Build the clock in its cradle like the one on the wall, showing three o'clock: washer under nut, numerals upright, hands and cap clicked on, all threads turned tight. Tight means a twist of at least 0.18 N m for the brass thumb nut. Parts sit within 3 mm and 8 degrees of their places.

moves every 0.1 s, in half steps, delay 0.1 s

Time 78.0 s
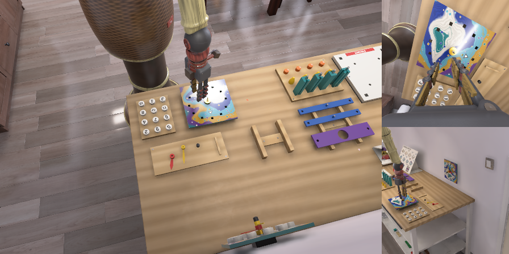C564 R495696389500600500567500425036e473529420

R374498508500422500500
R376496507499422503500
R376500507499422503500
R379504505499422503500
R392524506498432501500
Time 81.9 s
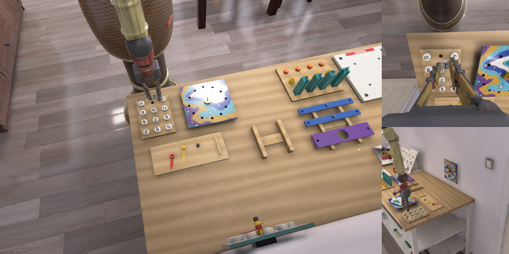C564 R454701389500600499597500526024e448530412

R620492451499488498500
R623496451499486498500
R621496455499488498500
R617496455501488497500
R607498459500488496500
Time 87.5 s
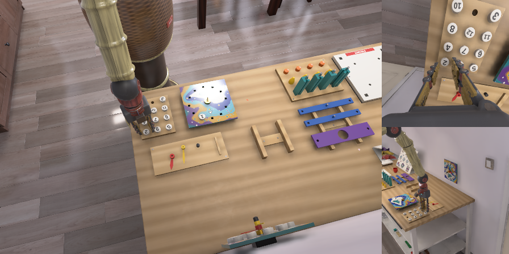C564 R444708354500600500588500547035e438543398

hold
hold
R500496500
hold
hold
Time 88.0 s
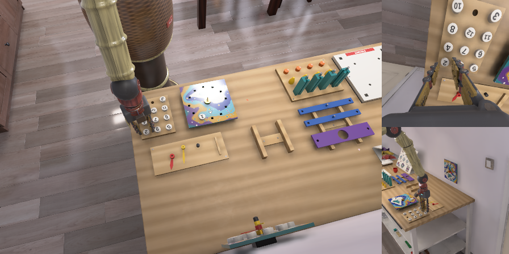C564 R444708354500600500588500547035e438543398

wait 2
R497506502
R497516502
R497524502
R498522501500500500481
R498514504
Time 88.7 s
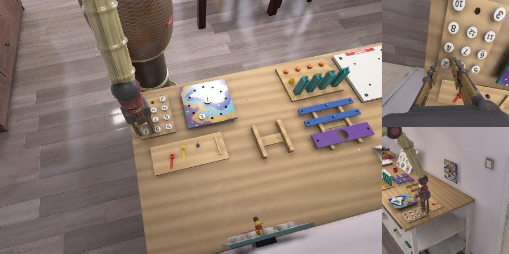C564 R444711354500600500588500547035e438546397

hold
hold
hold
hold
hold
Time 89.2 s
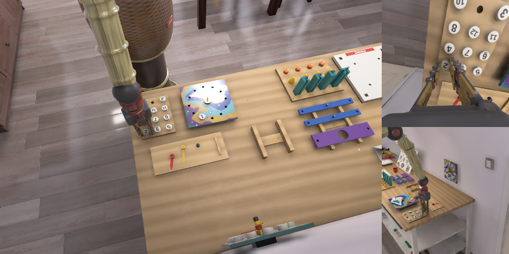C564 R444713354500600500588500547025e438548396

hold
R499492503500500500490
R499478503
R505460504
R522436512
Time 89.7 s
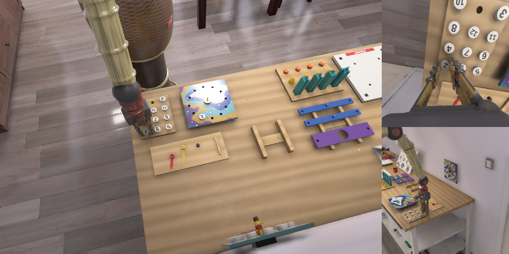C564 R444712354500600500588500547024e438547397

R546424523500498500500
R579438534500496500500
R606468546
R623490554502496499500
R627496553502494499500
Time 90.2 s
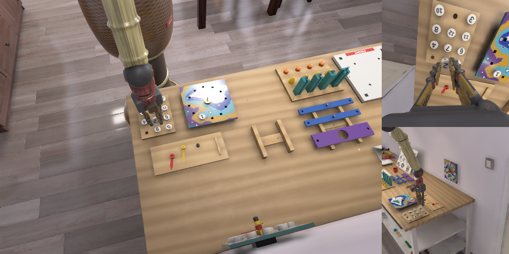C564 R458699360500600499588501548024e448535404

R626496554501494497500
R617498553501494497500
R596504545
R568512532501496497500
R535522518
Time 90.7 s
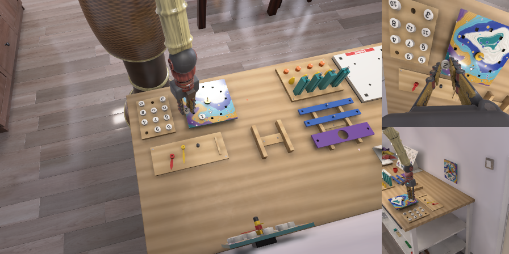C564 R488699372499600500585501552024e467535412

R514524507
R499520503
R498508501
R499500503
hold
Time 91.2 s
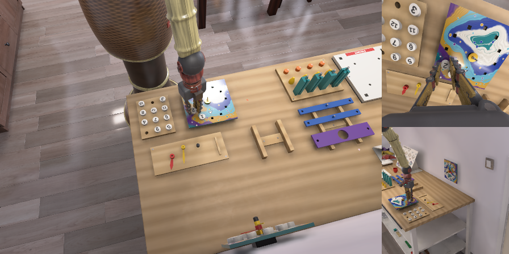C564 R493704374500600500585500553024e471539411

hold
hold
hold
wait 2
R498496504
hold
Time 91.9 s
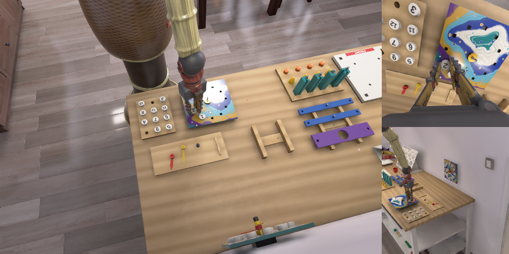C564 R493704374500600500585500553024e471539411

hold
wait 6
R498500501
R501502502500502500500
R501506502
R499508503
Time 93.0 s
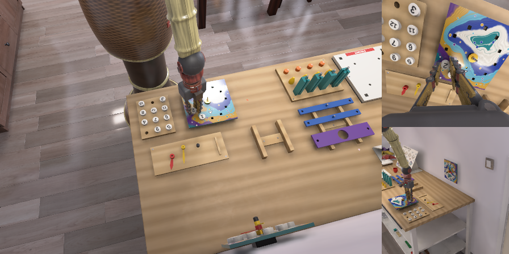C564 R493705374500600500585500553024e471540411

R498512504
R498510504
R499506503
hold
hold
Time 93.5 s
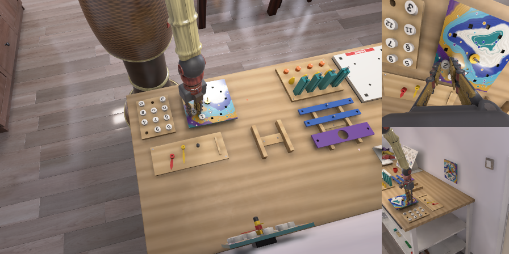C564 R493708374500600500585500552024e472542410

hold
hold
R498496501500500500510
R498496501500500500508
hold
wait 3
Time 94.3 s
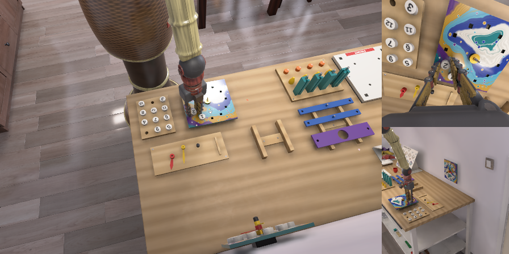C564 R493708374500600500585500552032e472542410

R499490503500500500503
R499476503
R493468507
R480470513500504500500
R460482526500508500500
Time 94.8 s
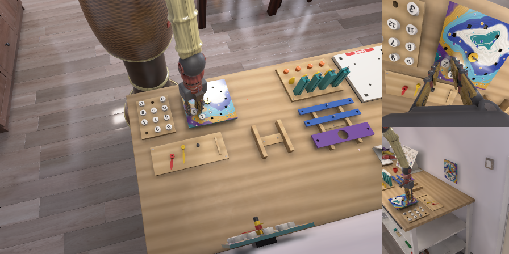C564 R493704374500600500585500552032e471539411

R437488536500512500500
R414496551500516500500
R400498560500520500500
R395498563500520500500
R400496560500520500500
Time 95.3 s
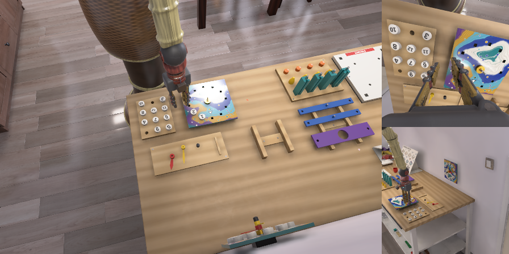C564 R476703384501600500591500542035e462534413

R416502550501516502500
R440512536501512502500
R465520523501506502500
R485524510
R494520506
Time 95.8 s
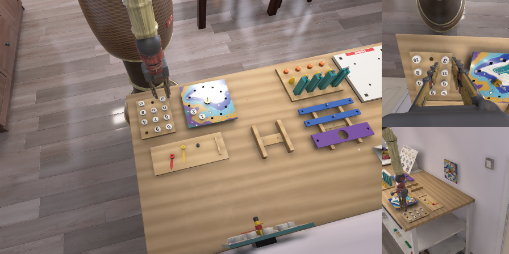C564 R458705395501600500595499531035e452533412

R498510504
R499500503
hold
hold
hold
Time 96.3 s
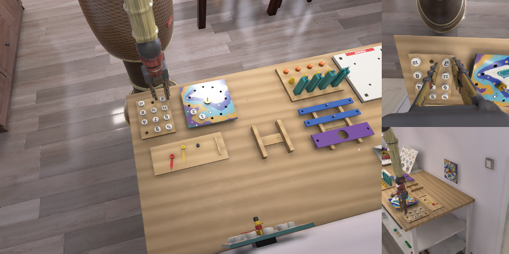C564 R458708395500600500595500531035e452536411

R501508502
R501518502
R502524503
R501522502497502499500
hold
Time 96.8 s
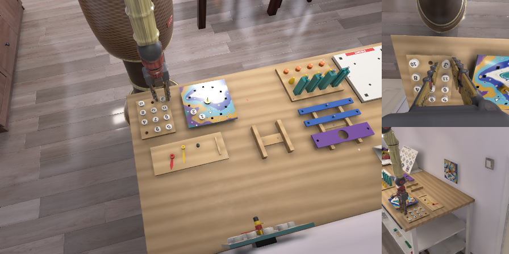C564 R458711395500600501595500531035e453539409

R498504504
hold
R499498503500500500481
R498496501
hold
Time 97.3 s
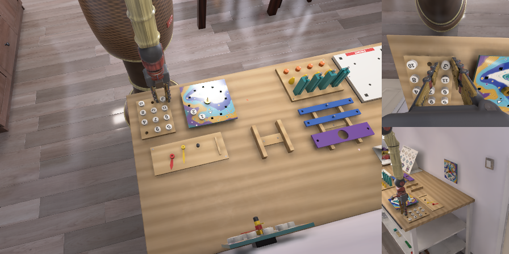C564 R458713395500600500595500530035e453541409

hold
hold
hold
hold
hold
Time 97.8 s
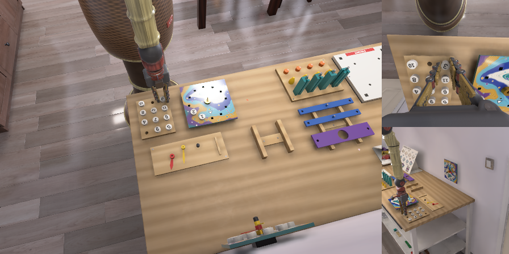C564 R458713395500600500595500530024e453541408

R499494503
R499482503
R503466501500498500490
R516442495500494500500
R534428490500486500500
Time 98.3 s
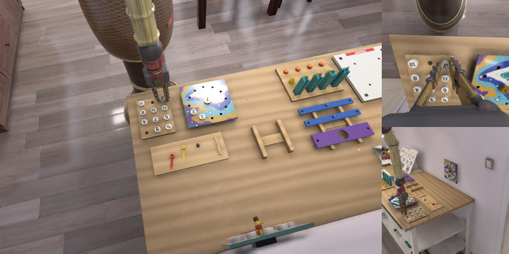C564 R458710395500600499595500530024e453538410

R564438478500476500500
R590460470500468500500
R603484464503464501500
R602494463502466499500
R580506472501472497500
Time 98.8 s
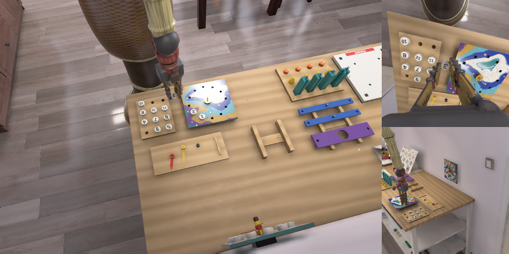C564 R475699389499600500587501550024e462530416

R554514484499480498500
R526520493
R509520499499496498500
R499516503
hold
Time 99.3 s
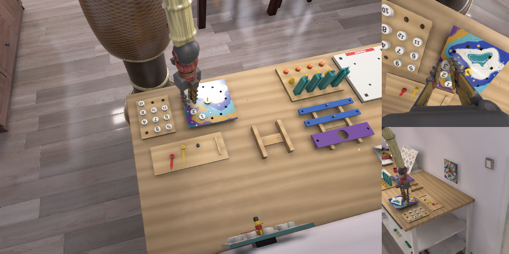C564 R488703384500600500578500562024e470535414

R500500500
hold
hold
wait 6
R498498504500502500500
R498502504500504500500
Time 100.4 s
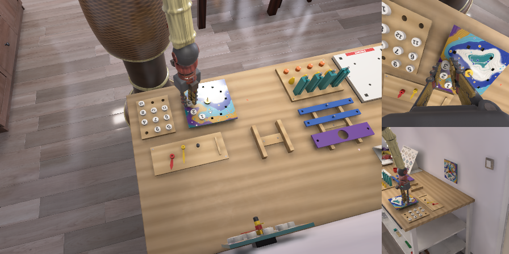C564 R488705384500600500578500562024e470536414

R498506504
R499510503
R499510503
R499510503
hold
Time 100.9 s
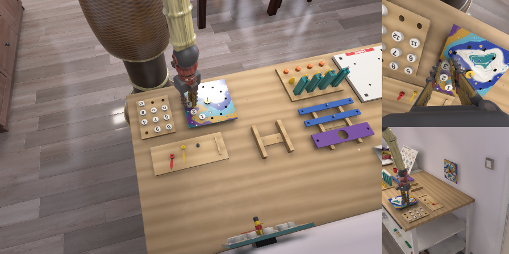C564 R488707384500600500579500561024e471538413

hold
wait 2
R498498501500500500510
R498498501500500500508
hold
hold
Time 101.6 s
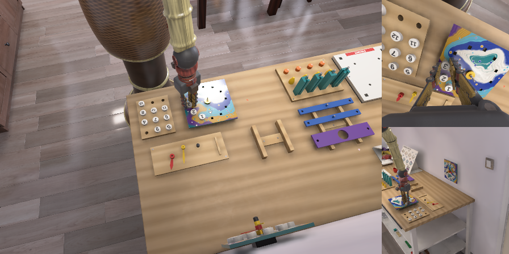C564 R488708384500600500579500561024e471539413

R499496503
hold
R499488503499500498503
R498474504
R487464499500502500500
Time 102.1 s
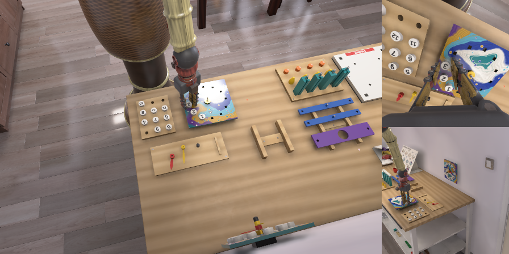C564 R488708384500600500579500561032e471539413

R471470492500506500500
R444482479500512500500
R414492467500518500500
R389496457500522500500
R374498453500526500500
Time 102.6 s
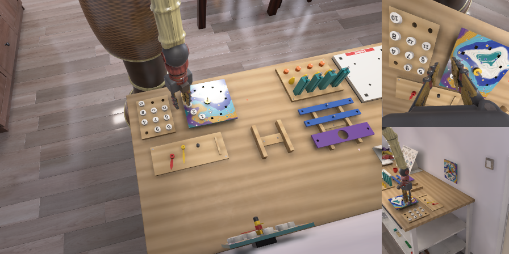C564 R478702380501600500583500555035e462534412

R371496452498526501500
R375496455499526503500
R391500461499522503500
R417508471499518503500
R448516482498510501500
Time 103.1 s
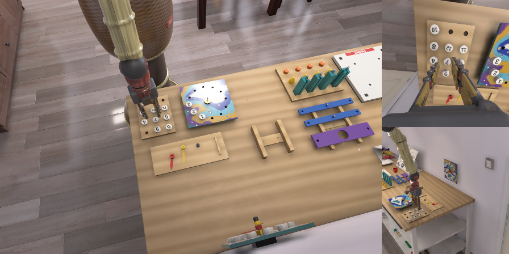C564 R448703368501600500593499536035e441535404

R476524492
R493522500499502503500
R499512503
R499502503
hold
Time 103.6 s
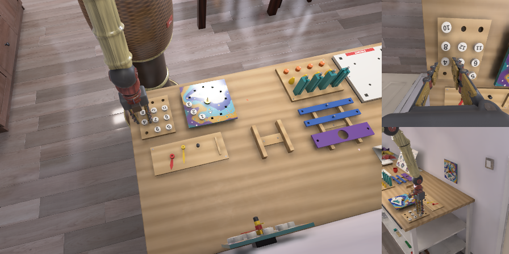C564 R441708365500600500595500531035e437540401

hold
hold
hold
R498508504
R495518503
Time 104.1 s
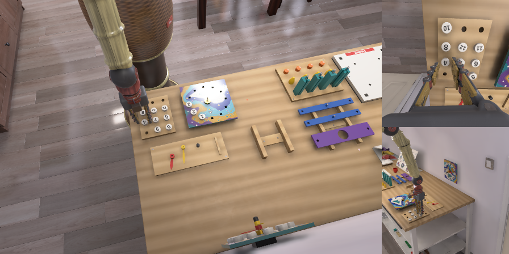C564 R441708366500600500595500531035e437540401

R494524506
R498520501499500498481
R499514503
hold
hold
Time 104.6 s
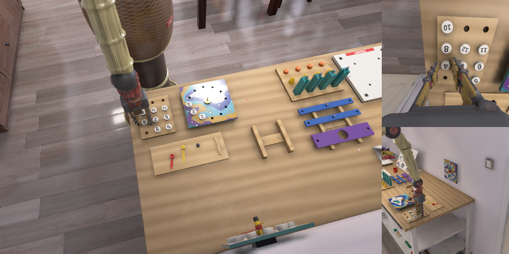C564 R441713366500600500595500531035e436545399

hold
hold
hold
hold
R498492501
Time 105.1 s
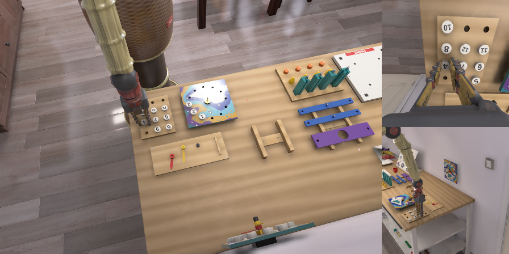C564 R441713366500600500595500531024e436545399

R499478503
R503458505
R523434516500502500500
R546424530500504500500
R578442550500506500500
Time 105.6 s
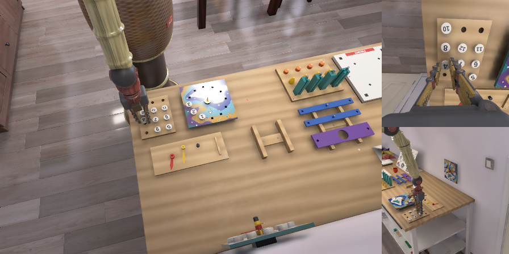C564 R442707367500600500595500530024e437538402

R603470564502508499500
R620492575502510499500
R624498574502510499500
R621500576502510499500
R614500574501510497500
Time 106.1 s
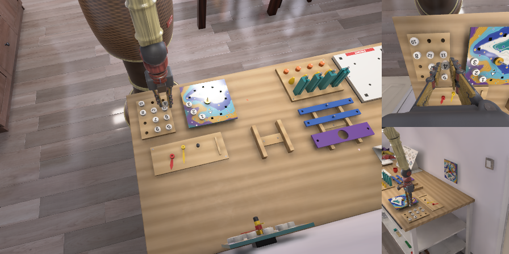C564 R467699381499600499597501524024e456530412

R593504563501508497500
R569510548501506497500
R538520525
R515526512
R502522503
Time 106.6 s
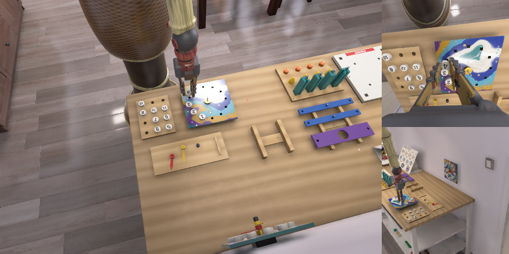C564 R488701394500600499598500518024e471532419

R501510502
R499500503500500500500
hold
hold
hold
